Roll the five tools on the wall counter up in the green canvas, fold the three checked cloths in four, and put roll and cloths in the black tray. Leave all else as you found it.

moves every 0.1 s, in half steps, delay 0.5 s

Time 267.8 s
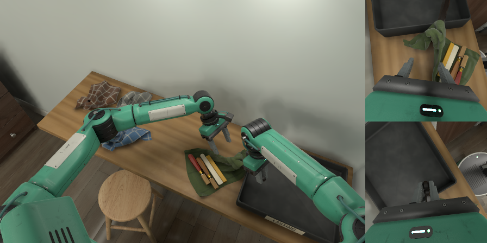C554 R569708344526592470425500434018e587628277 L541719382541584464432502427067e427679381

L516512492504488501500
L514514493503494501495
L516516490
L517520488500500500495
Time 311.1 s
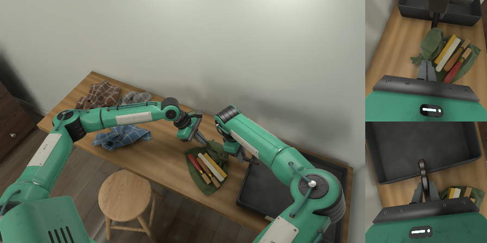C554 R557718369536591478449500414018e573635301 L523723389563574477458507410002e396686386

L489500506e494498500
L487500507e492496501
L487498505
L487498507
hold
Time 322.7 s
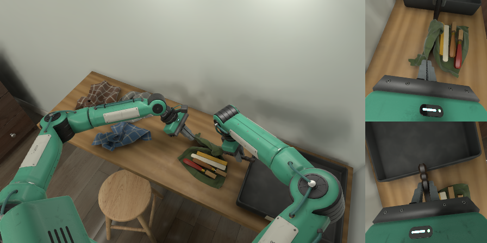C554 R555718370535591479450500414018e573635301 L510724396564573476458508410002e385688385

L526498501
L529496505
L533496510
L539496514
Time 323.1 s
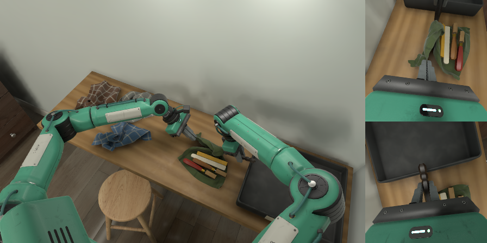C554 R556718370536591479449500414018e573635301 L513724396564573476458508410002e387687385

L540496518
L539496520
R499498498 L533496520
L525496517
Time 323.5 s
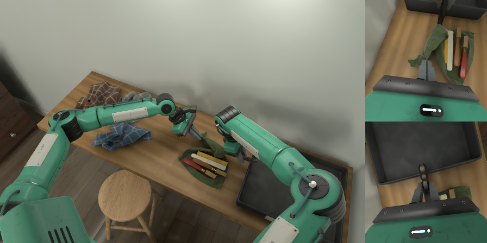C554 R557718369536591478449500414018e573635301 L519724397563574477458508409002e393687386

L517496511e527490499
L508496506e516494498
Le510500499
hold
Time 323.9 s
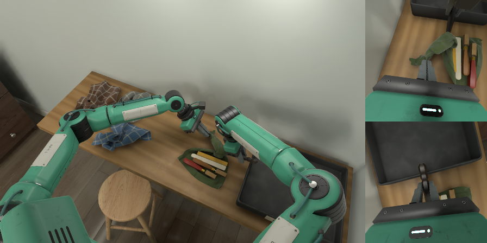C554 R557718369537590478449500414018e573635301 L527724401563574477458507410002e402687385

hold
hold
hold
L488498496
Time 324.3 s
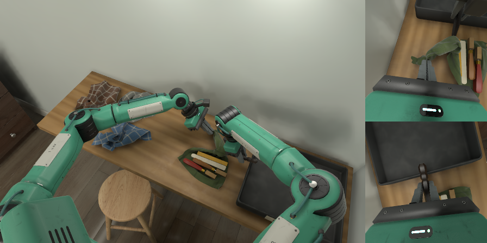C554 R557718369537591478449500414018e573635301 L531724404563574477458508409002e407685385

L477498495
L466500495
L462500494
L459500493
L463498492
L466498493
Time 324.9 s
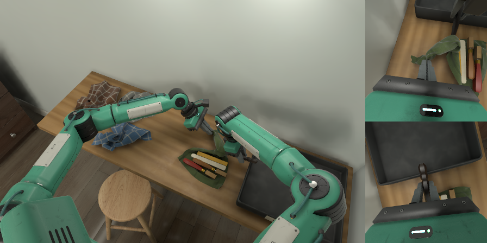C554 R557718369537591478449500414018e573635301 L528724403563574477458508409002e405686385

L466500495
L467500497
L470500498
L476498498e481494500
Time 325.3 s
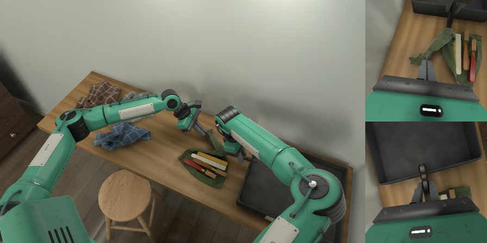C554 R557718369536591478449500414018e573635301 L522724402564574477458508409002e399687385

L478500499
L482498502
L486500503
L491498503
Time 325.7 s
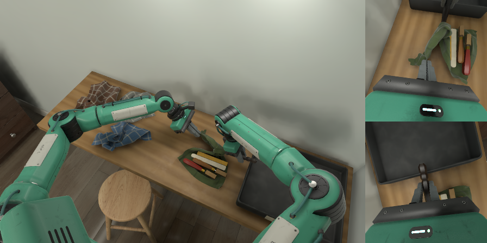C554 R557718369536591479449500414018e573635301 L516724401564574477458508409002e392687385

hold
hold
L493498505
L489498506
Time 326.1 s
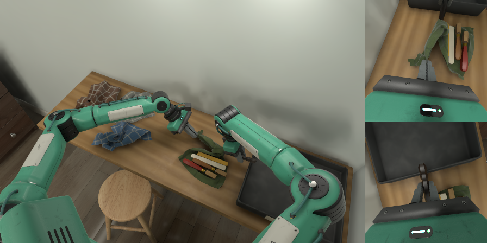C554 R556718369536591479449500414018e573635301 L513724400564573477458508410002e389687385

L487498507
L486498509
L486498509
L484500510
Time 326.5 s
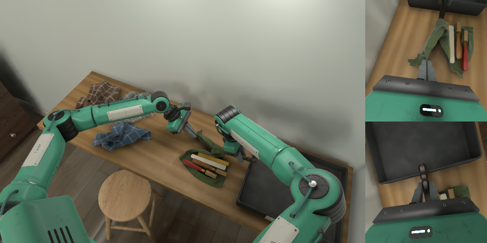C554 R557718369536591479449500414018e573635301 L513724400564574477458508410002e388687385

L486500509
L486498509
L488498508
hold
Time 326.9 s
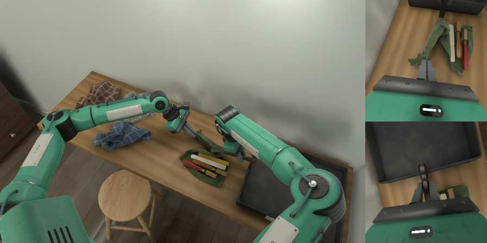C554 R556718369536591479449500414018e573635301 L512724401564573477458508410002e388687385

hold
hold
L488498508
L486498509
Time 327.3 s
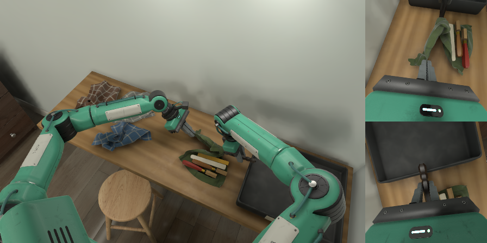C554 R556718370536591479450500414018e573635301 L511724401564573476458508410002e387687385

L485500512
L483500512
L481500513
L484498510
L486498509
hold
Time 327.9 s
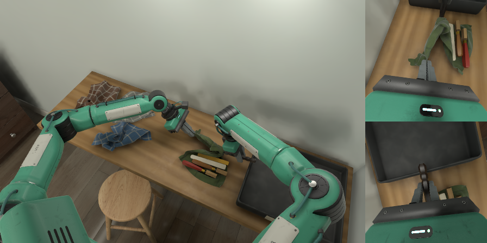C554 R556718370535591479450500414018e573635301 L511724401564573476458508410002e387687385

hold
L490498508
hold
hold
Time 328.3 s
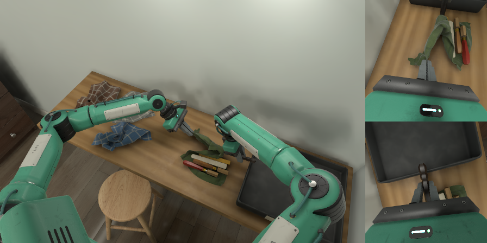C554 R556718370536591479449500414018e573635301 L509725402564573477458508410002e386687385

L488498508
L487498511
L485498512
L483498512
L481500513
L481500513
L481498513
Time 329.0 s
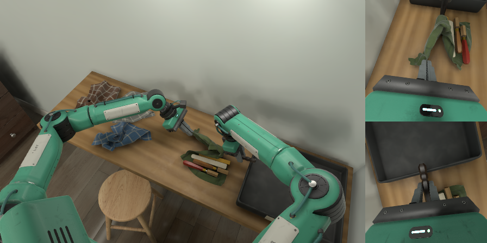C554 R556718370535591479449500414018e573635301 L509725402564573476458508410002e385687385

L482498515
hold
L485500512
hold
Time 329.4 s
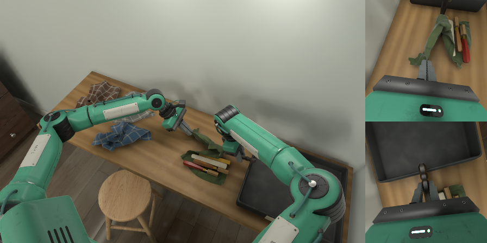C554 R556718370535591479450500414018e573635301 L508725403564573476458508410002e385688385

hold
hold
hold
hold
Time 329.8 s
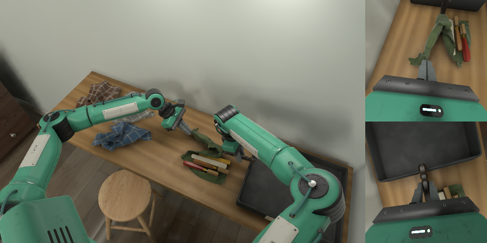C554 R555718370535591480450500414018e573635301 L508725403564573476457508410002e384688385

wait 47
R516496492 L486496515
R520492497 L488492519
R522488501 L491486522
R525486504 L492484526
R525482506 L493482528
R527482505 L493482528
R527482505 L494480530
R527482503 L493482528
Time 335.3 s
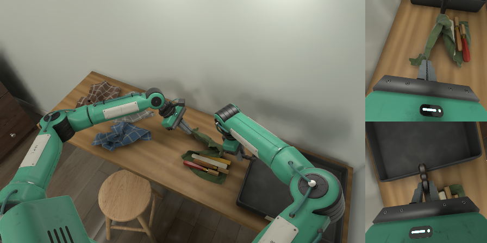C554 R556717371535591480450500414018e573635301 L508724404564573476457508410002e385687385

R527484503 L490484527
R526486501 L490486525
R523488498 L489488523
R521492495 L486490522
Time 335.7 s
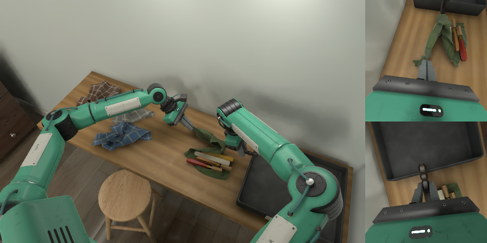C554 R558714374535591480450500414018e572634302 L510720407564573476457508410002e388686386

hold
hold
R518498490
hold
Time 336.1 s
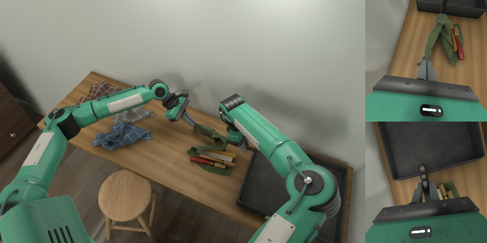C554 R560711377535591480450500414018e570634303 L512717410564573476457508410002e391684386

hold
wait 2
L480498515
L477498519e492490503
L473500520
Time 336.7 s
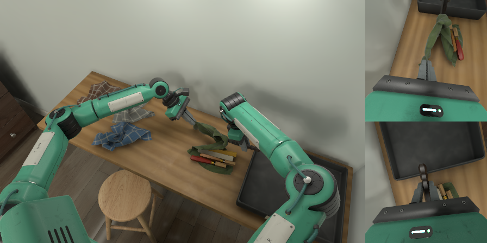C554 R560710377535591480450500413018e570634303 L512717411564573476457508410002e391684386

L473500520
L472500518
R519498489 L473500520
L474500517
L477500514
hold
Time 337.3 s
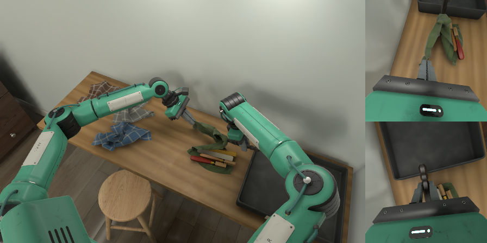C554 R560710377535591480450500413018e570634303 L511717411564573476457508410002e391683386

L480498515
hold
hold
hold
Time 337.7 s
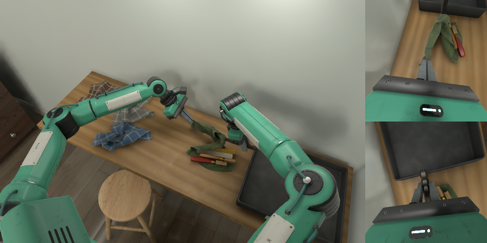C554 R560710377535591479450500414018e570634303 L509717413564573476457508410002e389683386

hold
hold
hold
L478500516
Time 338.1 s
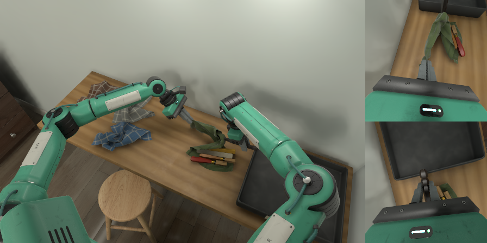C554 R560710377535591480450500413018e570634303 L509717413564573476457508410002e389683386

L476500517
L472500518
L471500521
L471500521
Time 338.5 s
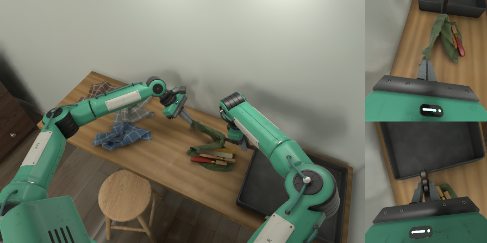C554 R560710377535591480450500413018e570634303 L509717413564573476457508410002e389683386

L471500521
L471500521
L472500523
hold
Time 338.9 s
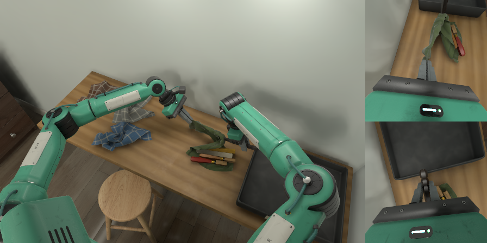C554 R560710378535591480450500413018e570634303 L508717413564573476457508410002e389683386

L475500519
hold
hold
hold
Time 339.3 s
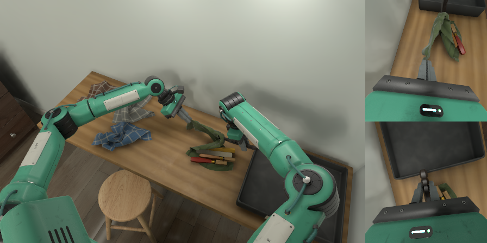C554 R559710378535592480450500413018e570634303 L507717414564572475457508410002e388684386

hold
hold
L488498508
hold
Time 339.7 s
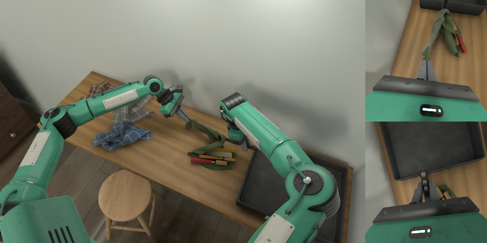C554 R560710377535591479450500414018e570634303 L506717415564573476457508410002e387684386

hold
hold
hold
R513498495499498498500
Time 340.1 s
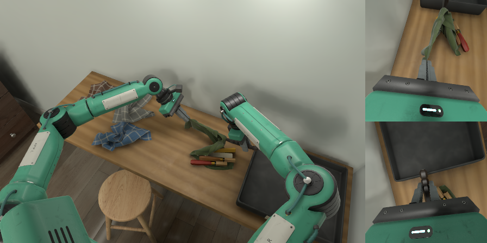C554 R561710377536591479450500414018e570634303 L505717415564573476458508410002e387683386

R514498497499494498500
R515498499499490498500 L488498508
R515500501499488496500
R516498503499486496500 L486498509
R514498504499484496500
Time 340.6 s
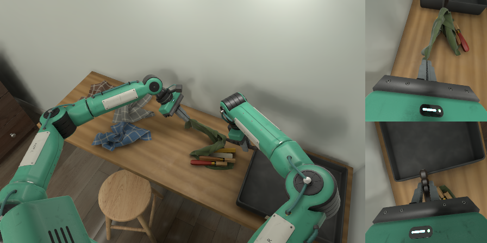C554 R561710377536591479449500414018e570634303 L505717415564573476458508410002e387683386

R516498503499484498500 L488500508
R516498503499484498500e499500503 L488500508
R515500501499486498500e497498503
R513498502499488496500e498504505 L488498508
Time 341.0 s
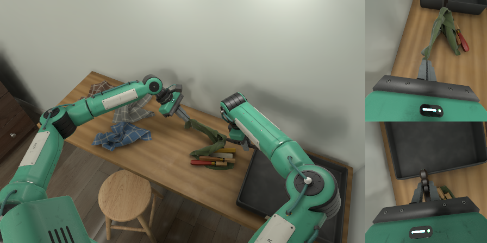C554 R561710378537591482455500411018e570634303 L505717415564573476458508410002e387683386

R513500500499490496500e499504503 L488498508
R512500498499492498500
hold
hold
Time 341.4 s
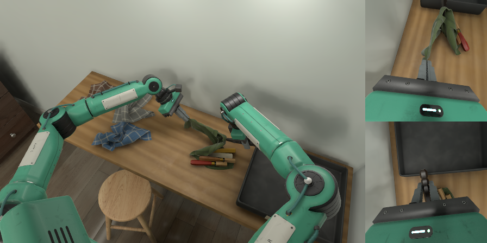C554 R562710380539591486466500406018e570634303 L505717416564573476458508410002e386683386

R508498493
hold
hold
hold
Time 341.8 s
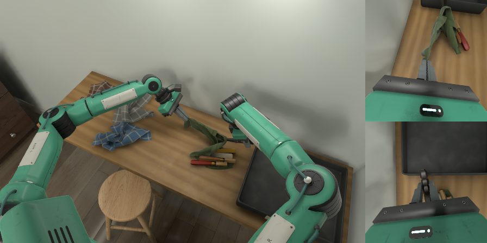C554 R563710382540591489473501404018e570633302 L504717416564573476458508410002e386683386

L489498506
L488498508
L486498509
L484500510
L484500510
R511500494497500497500 L484498510
L484498510
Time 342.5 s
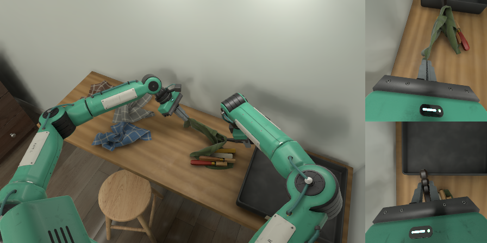C554 R563710382540591489473501404018e570633302 L504717416564573476458508410002e386683386

hold
R508498493
hold
hold
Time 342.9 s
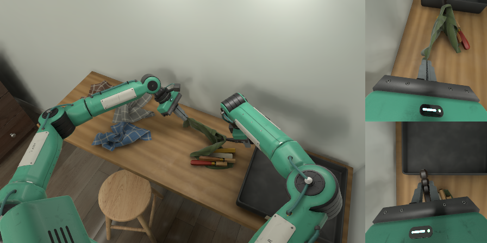C554 R563710382540591489473501404018e570633302 L503717417564573476458508410002e386683386

hold
hold
L489498506
L487498507
L486498509
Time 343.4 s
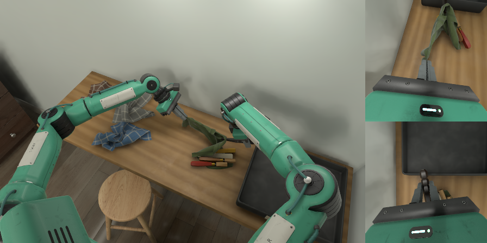C554 R563710382540591489473500404018e570633303 L502717417564573476458508410002e385683386

L484498510
L484498510
L486498509
L486498509
hold
L487498507
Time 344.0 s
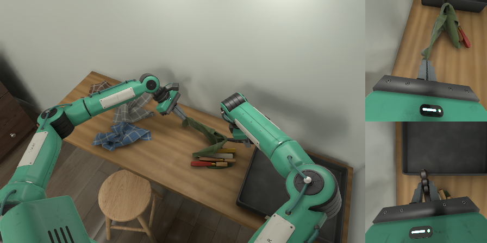C554 R563710382540591489473500404018e570633303 L502717418564573477458508410002e385683386

hold
hold
hold
hold
